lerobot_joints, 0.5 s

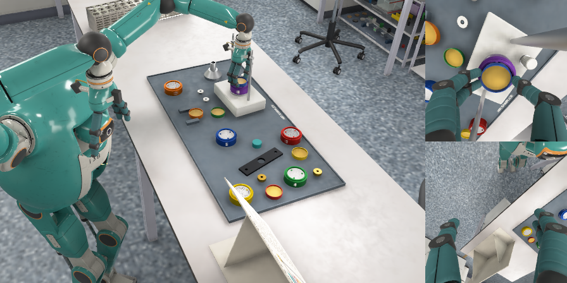R joints -12 146 63 97 -36 100 141, 319 -191 367, 0 0 -100, 1 100 0, 126, tips 0 -75 146, 12 74 147, -12 74 147. L joints 117 91 -117 77 -65 79 71, 465 527 113, -1 -1 -100, 35 94 -1, 51, tips 0 35 146, 12 -33 147, -12 -32 147. Torso joints 471. Base. Camera 837 -962 1108, -23 72 -65, 95 32 1
{"right_j1.pos": -12.0, "right_j2.pos": 145.7, "right_j3.pos": 62.6, "right_j4.pos": 97.1, "right_j5.pos": -35.9, "right_j6.pos": 99.9, "right_j7.pos": 141.3, "right_grip.pos": 100, "right_thumb_x.pos": 0.0, "right_thumb_y.pos": -74.9, "right_thumb_z.pos": 145.6, "right_index_x.pos": 11.5, "right_index_y.pos": 73.6, "right_index_z.pos": 146.7, "right_middle_x.pos": -11.5, "right_middle_y.pos": 73.6, "right_middle_z.pos": 146.7, "left_j1.pos": 116.7, "left_j2.pos": 90.8, "left_j3.pos": -117.3, "left_j4.pos": 76.9, "left_j5.pos": -65.0, "left_j6.pos": 78.8, "left_j7.pos": 71.0, "left_grip.pos": 40, "left_thumb_x.pos": 0.0, "left_thumb_y.pos": 35.3, "left_thumb_z.pos": 145.6, "left_index_x.pos": 11.5, "left_index_y.pos": -32.6, "left_index_z.pos": 146.6, "left_middle_x.pos": -11.5, "left_middle_y.pos": -32.4, "left_middle_z.pos": 146.7, "t1.pos": 471.3, "forward.pos": 0.0, "left.pos": 0.0, "turn_left.pos": 0.0}

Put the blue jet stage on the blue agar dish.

{"right_j1.pos": -12.1, "right_j2.pos": 145.7, "right_j3.pos": 62.6, "right_j4.pos": 97.0, "right_j5.pos": -35.9, "right_j6.pos": 99.9, "right_j7.pos": 141.2, "right_grip.pos": 100, "right_thumb_x.pos": 0.0, "right_thumb_y.pos": -74.9, "right_thumb_z.pos": 145.6, "right_index_x.pos": 11.5, "right_index_y.pos": 73.6, "right_index_z.pos": 146.8, "right_middle_x.pos": -11.5, "right_middle_y.pos": 73.6, "right_middle_z.pos": 146.8, "left_j1.pos": 121.9, "left_j2.pos": 94.8, "left_j3.pos": -114.9, "left_j4.pos": 88.2, "left_j5.pos": -68.2, "left_j6.pos": 82.7, "left_j7.pos": 75.8, "left_grip.pos": 73, "left_thumb_x.pos": 0.0, "left_thumb_y.pos": 56.1, "left_thumb_z.pos": 145.6, "left_index_x.pos": 11.5, "left_index_y.pos": -53.5, "left_index_z.pos": 146.6, "left_middle_x.pos": -11.5, "left_middle_y.pos": -54.2, "left_middle_z.pos": 146.7, "t1.pos": 471.3, "forward.pos": -0.2, "left.pos": 0.1, "turn_left.pos": 0.0}
